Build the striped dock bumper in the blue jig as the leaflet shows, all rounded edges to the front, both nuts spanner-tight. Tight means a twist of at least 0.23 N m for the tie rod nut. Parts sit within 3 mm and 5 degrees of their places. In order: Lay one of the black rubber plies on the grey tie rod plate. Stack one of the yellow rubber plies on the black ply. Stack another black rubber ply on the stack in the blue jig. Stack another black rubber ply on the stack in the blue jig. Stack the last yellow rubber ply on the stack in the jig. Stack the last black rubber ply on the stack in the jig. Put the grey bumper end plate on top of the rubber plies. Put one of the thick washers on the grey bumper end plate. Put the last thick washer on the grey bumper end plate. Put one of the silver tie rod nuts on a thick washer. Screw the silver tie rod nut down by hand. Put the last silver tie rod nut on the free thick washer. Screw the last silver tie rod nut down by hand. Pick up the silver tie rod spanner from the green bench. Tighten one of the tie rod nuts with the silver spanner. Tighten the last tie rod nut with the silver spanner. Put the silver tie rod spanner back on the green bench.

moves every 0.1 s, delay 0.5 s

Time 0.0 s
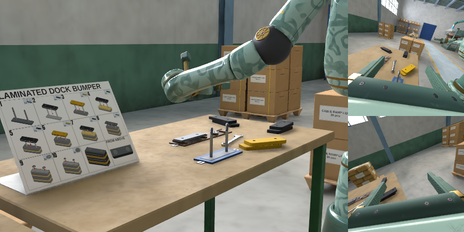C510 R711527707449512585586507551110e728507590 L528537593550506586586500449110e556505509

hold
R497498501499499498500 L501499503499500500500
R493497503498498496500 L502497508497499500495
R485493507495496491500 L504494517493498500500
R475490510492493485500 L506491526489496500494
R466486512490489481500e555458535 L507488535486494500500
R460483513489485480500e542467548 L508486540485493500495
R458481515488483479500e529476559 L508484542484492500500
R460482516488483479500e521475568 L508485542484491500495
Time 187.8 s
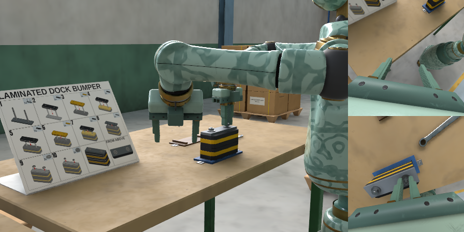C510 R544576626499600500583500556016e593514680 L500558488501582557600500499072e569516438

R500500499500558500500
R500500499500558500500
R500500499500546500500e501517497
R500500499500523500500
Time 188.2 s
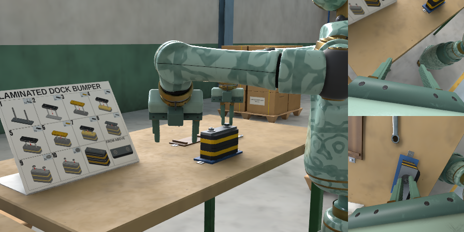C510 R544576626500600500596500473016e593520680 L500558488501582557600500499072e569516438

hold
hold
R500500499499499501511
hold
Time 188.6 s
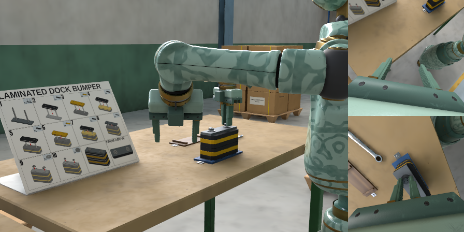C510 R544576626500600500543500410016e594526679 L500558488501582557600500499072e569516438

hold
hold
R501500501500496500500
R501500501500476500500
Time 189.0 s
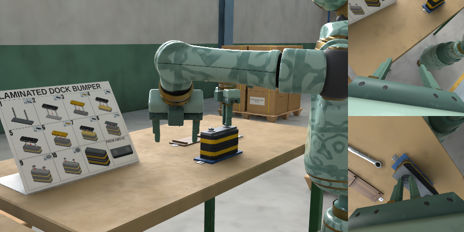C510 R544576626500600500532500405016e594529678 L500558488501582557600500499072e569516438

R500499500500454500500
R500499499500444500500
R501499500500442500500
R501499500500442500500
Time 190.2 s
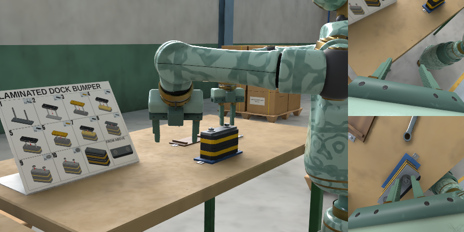C510 R544576626500600500595500531027e593518680 L500558488501582557600500499072e569516438

R500499500500442500500
R500499500499442500500
R501499500499441500500
R501500500500442501500
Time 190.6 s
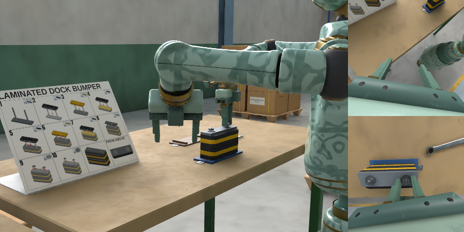C510 R544576626500600500538500593027e593512679 L500558488501582557600500499072e569516438

R501500500500441500500
R500499500500442500500
R500499500499442500500
R500499500499442500500
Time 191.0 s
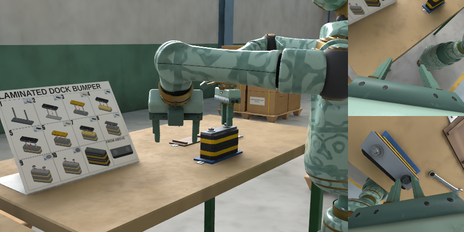C510 R544576625500600500454500589027e592507678 L500558488501582557600500499072e569516438

R500500500500441500500
R500500501500441500500
R501499500500445500473
R501499500500466500500
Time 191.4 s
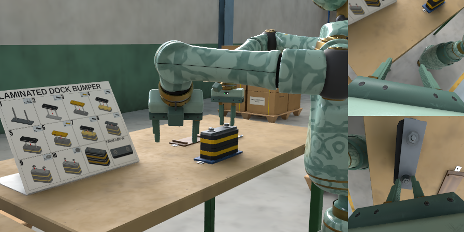C510 R544576625500600500402500521027e592503678 L500558488501582557600500499072e569516438

hold
hold
R500500500500504500500
R500500500500524500500
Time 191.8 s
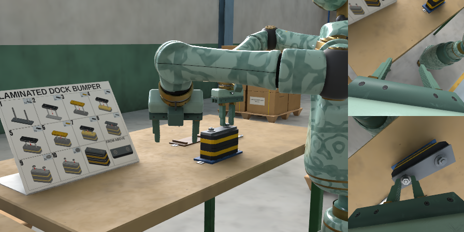C510 R544576626500600500421500439027e592499676 L500558488501582557600500499072e569516438

R500500500500546500500
R500500500500557500500
R500500500500558500500
R501500500500559500500
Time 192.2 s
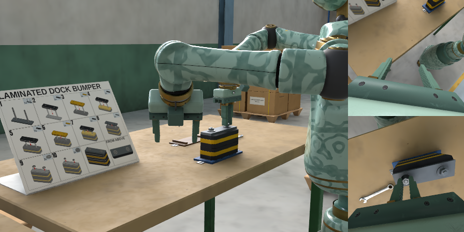C510 R544576625500600500434500425016e592498676 L500558488501582557600500499072e569516438

R501500500500558500500
R501500500500558500500
R501500500500559500500
R501500500500558500500
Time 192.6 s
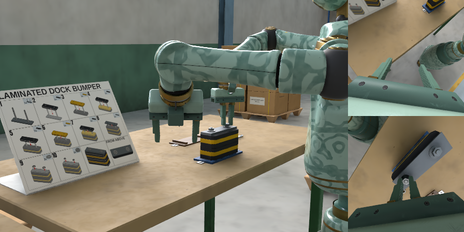C510 R544576625500600500402500482016e592500677 L500558488501582557600500499072e569516438

R501500500500558500500
R501500500500559500500
R501500500500558500500
R501500500500558500500
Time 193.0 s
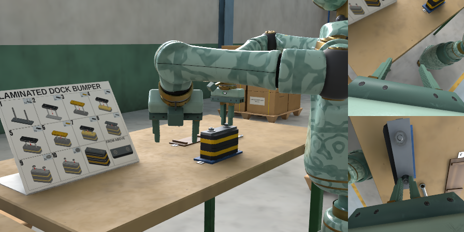C510 R544576626500600500423500564016e592504678 L500558488501582557600500499072e569516438

R501500499500558499500
R501500499500558499500
R501500499500558500500
R501500499500558500500
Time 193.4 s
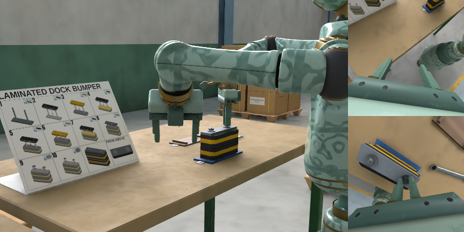C510 R544576626499600500500500600016e593509679 L500558488501582557600500499072e569516438

R501500499500559500500
R501500499500558500500
R500500499500558500500
R500500499500559500500
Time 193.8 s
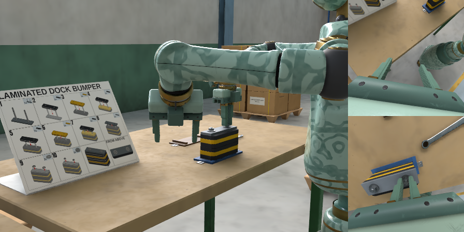C510 R544576626500600500576500565016e593514679 L500558488501582557600500499072e569516438

R500500499500558500500
R500500499500558500500
R500500499500554501500
R500500499499534501500
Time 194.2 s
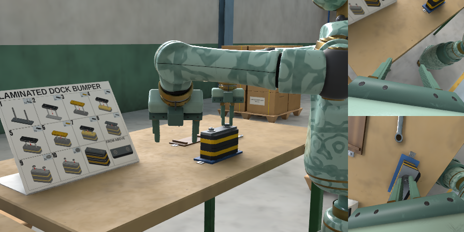C510 R544576626500600500599500483016e593520680 L500558488501582557600500499072e569516438

hold
R500500499500502500500
hold
hold
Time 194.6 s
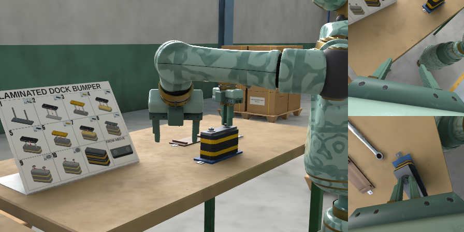C510 R544576626500600500551500414016e593526679 L500558488501582557600500499072e569516438

R500500499500499500511
hold
hold
hold
R501499500500496500500
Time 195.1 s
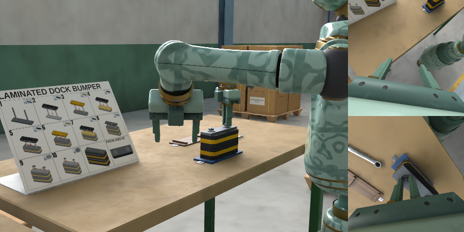C510 R544576626500600500532500405016e594529678 L500558488501582557600500499072e569516438

R501499500500476500500
R500500500499454500500
R500500501499443500500
R501499501500442500500
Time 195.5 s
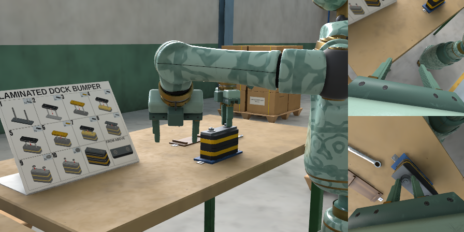C510 R544576625500600500533500406027e594529678 L500558488501582557600500499072e569516438

R501499500500442500500
R500499500500442500500
R500499500500442500500
R501500500500442500500
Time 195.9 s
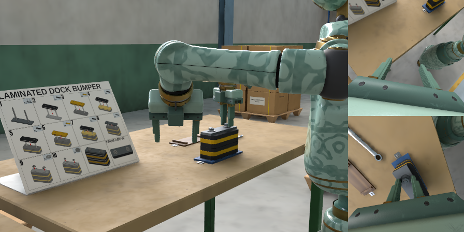C510 R544576625500600500563500422027e594526679 L500558488501582557600500499072e569516438

R501500500500441500500
R500499500499442500500
R500499500499442500500
R501499500500441500500
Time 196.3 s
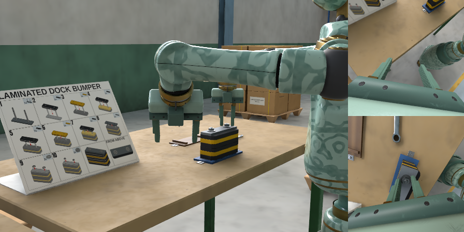C510 R544576626500600500600500499027e593519680 L500558488501582557600500499072e569516438

R501499500500442500500
R500499500500442500500
R500500500499441501500
R501500500499442500500
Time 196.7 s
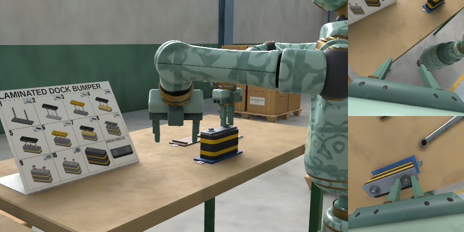C510 R544576626500600500566500575027e593514679 L500558488501582557600500499072e569516438

R501499501500442500500
R500499500500442500500
R500499500500442500500
R500500500500442500500
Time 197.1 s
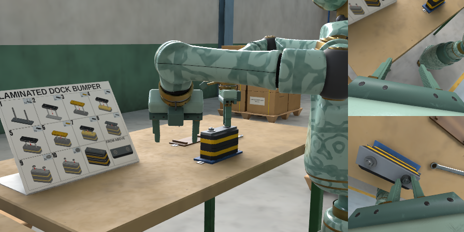C510 R544576625500600500484500599027e592508678 L500558488501582557600500499072e569516438

R500500500499442500500
R501499500499441500500
R501499500500442500500
R501500500500446500473
